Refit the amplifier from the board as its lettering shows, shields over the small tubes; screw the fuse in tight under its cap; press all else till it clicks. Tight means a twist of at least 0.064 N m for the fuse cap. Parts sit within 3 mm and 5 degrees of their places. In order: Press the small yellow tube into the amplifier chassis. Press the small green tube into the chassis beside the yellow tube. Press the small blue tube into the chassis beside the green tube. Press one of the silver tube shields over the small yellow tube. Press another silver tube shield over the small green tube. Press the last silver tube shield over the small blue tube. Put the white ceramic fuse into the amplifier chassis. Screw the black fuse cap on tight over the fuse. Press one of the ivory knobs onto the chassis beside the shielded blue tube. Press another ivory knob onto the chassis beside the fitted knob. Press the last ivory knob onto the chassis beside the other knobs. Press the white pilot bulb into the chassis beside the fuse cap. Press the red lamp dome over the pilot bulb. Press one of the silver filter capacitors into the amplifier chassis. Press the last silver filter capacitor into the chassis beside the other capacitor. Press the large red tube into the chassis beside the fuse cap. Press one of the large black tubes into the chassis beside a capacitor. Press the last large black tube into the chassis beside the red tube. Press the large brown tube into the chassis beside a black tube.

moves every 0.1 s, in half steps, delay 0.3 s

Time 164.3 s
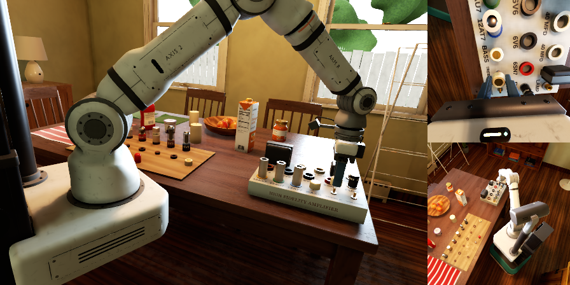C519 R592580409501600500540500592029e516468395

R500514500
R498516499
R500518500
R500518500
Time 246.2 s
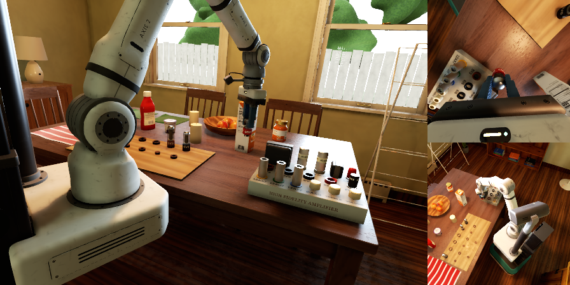C519 R539556461500600501463499593028e480448411

R595500444
R595502444
R593504446
R593506446
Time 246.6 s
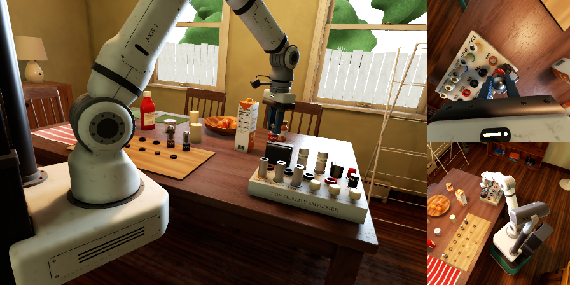C519 R559556449500600500463500593028e491452408

R593510446
R591520445
R585532450
R568544462
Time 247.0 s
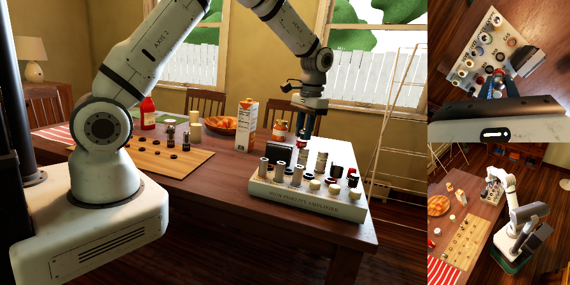C519 R579557437500600500463500593028e503459405

R544552474
R520546487
R505534495
R500518500
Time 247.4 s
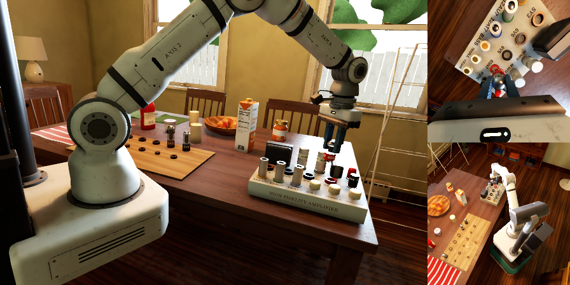C519 R596565428500600500463500593028e515469403

hold
hold
hold
hold
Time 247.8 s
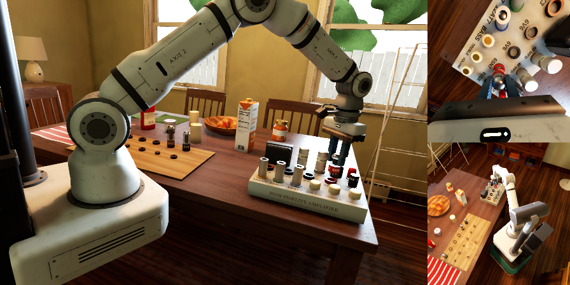C519 R597571427501600500463500593028e517471403

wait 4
R498506499
R498512499
R500518500
R500518500
R500516500
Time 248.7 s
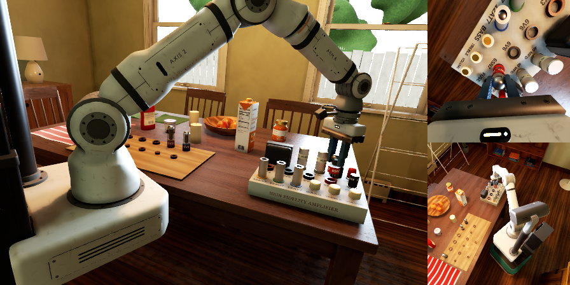C519 R597573427501600500463500593028e517472403

R500512500
R500514500
R500516500
R500516500
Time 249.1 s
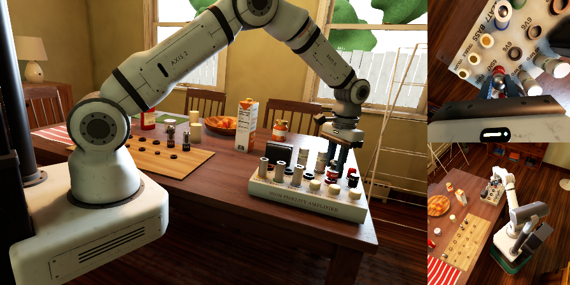C519 R597576427501600500463500593028e518473404

R500516500
R500520500
R500522500
R498522499
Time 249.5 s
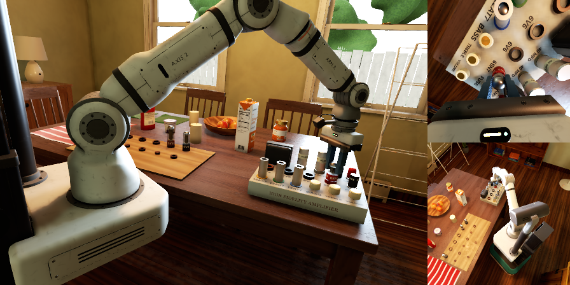C519 R597578427501600500463500593028e519474404

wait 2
R498508499
R498498499
R498496499
hold
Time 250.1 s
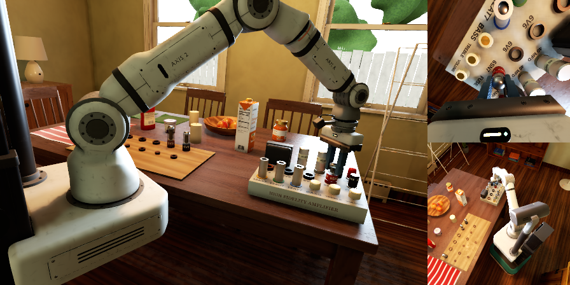C519 R597578427501600500463500593028e519474404

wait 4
R498498499499500502512
R498500499
hold
hold
hold
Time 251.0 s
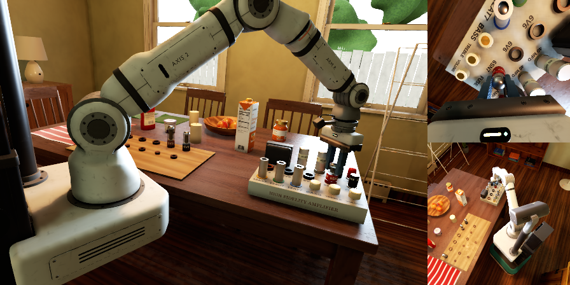C519 R597578427501600500463500593028e519474404

hold
hold
hold
R500484500
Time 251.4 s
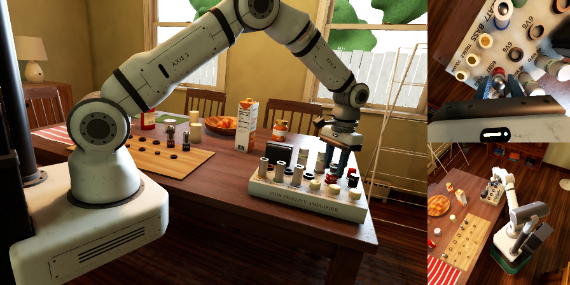C519 R597578427500600500463500593040e519474404

R500468500
R500454500
R495452503500500500505
R471458517
R440470532
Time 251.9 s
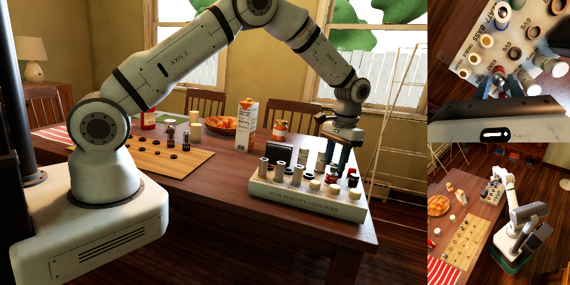C519 R597573427500600500463500593040e517472403

R418482545500498500500
R408492551
R405498554500498500500
R403498553500496500500
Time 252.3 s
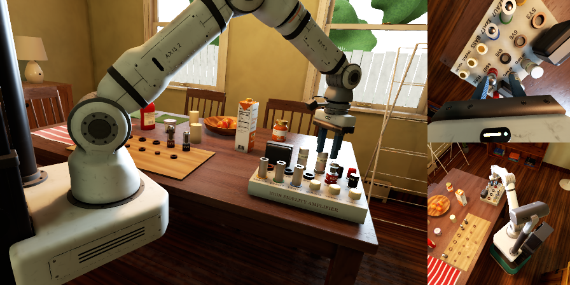C519 R586566433501600500463500593045e509464405

R403498553
R403500553499496502500
R403500553
R403500553502496501500
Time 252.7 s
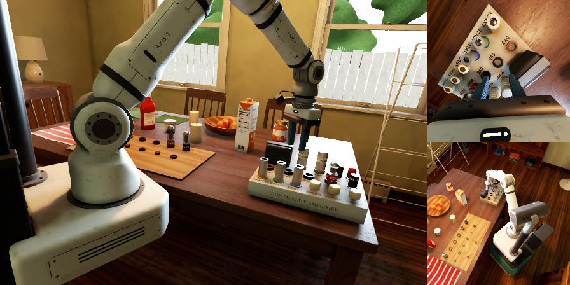C519 R566565445501600500461501592045e496455409

R403498553502496501500
R403500553500496500500
R403500553499496502500
R403500553
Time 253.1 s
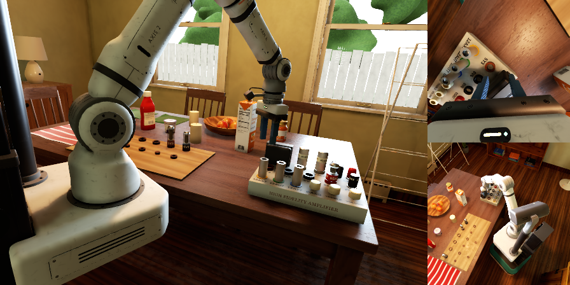C519 R545565456501600500459500591045e485450412

R403498553501496502500
R405498554502496501500
R405500554500496500500
R403500553499496502500
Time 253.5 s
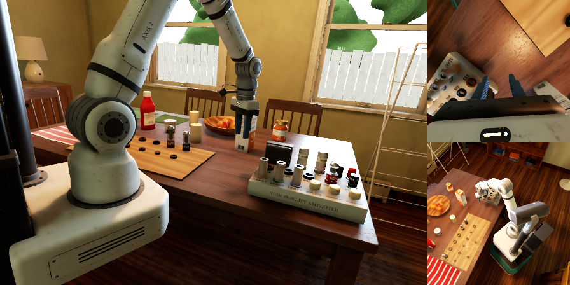C519 R524566468501600500456500590045e475447416

R403500553501494502500
R405498554
R405498554500496500500
R403500555500496500500
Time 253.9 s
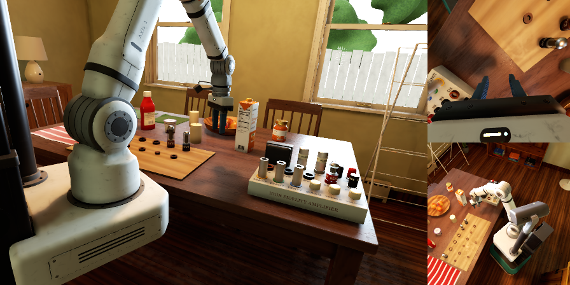C519 R504566480501600500453500588045e467446419

R403500555502496501500
R405500554501496502500
R405500554499494502500
R403500553
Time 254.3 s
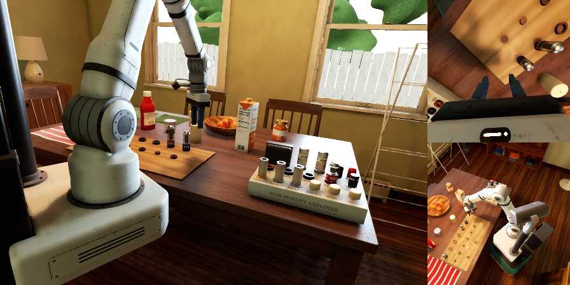C519 R483565492501600500451500587045e459447424

R403500553502496501500
R405500554502496501500
R405500554499496502500
R403500553499496502500
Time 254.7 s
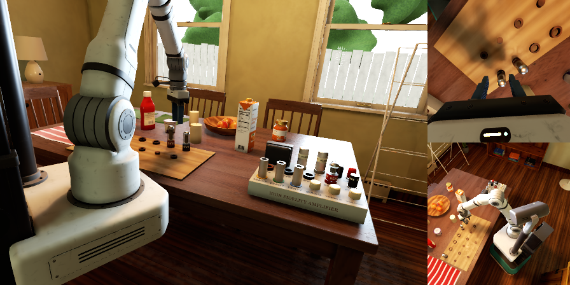C519 R463565503501600500448500585045e451449431

R403500553501496502500
R403500553502496501500
R405500556502496501500
R405500554499496502500
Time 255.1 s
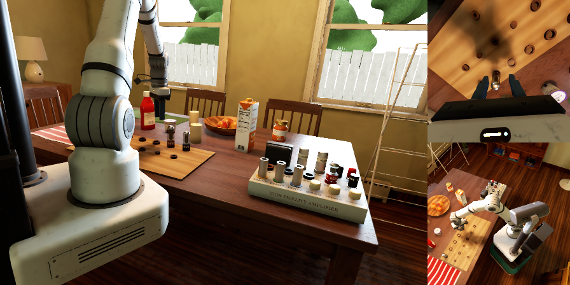C519 R442566515501600500445500584045e443454438

R403500553499496502500
R403502553
R403504553502496501500
R405504554
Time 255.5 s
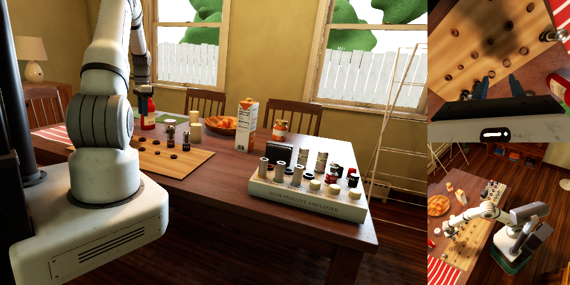C519 R422566527500600500443500582045e433461447

R405506554
R408512552500498500500
R418520545
R435524535
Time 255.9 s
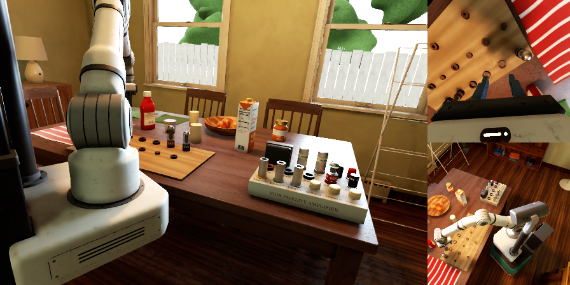C519 R401566538501600500442500581045e423472455

R464528520501500502500
R488528507
R499518502
hold
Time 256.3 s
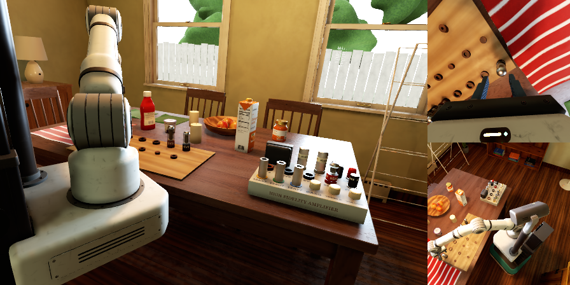C519 R388571546501600500441500581045e415484462

hold
hold
hold
hold
hold
